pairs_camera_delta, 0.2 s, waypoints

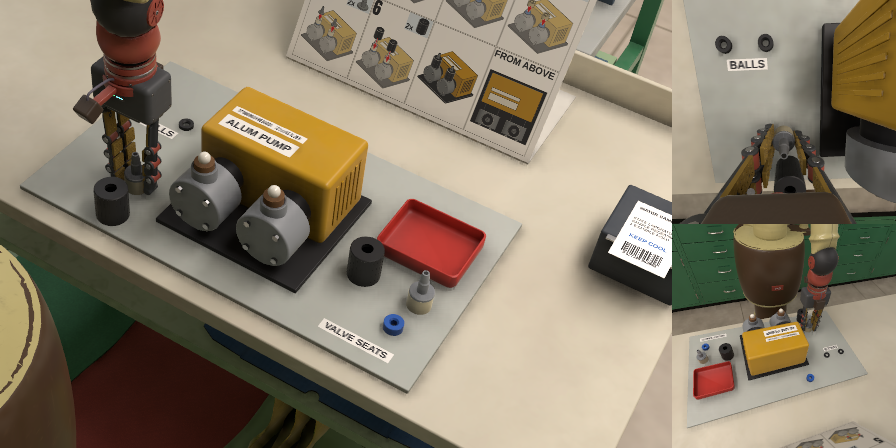R -269 -68 1493, -9 69 71, 86 42 -30, 30. Camera 1880, 9 -69 -72

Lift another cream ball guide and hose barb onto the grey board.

position x=+0 y=+1 z=+1 grip=+15
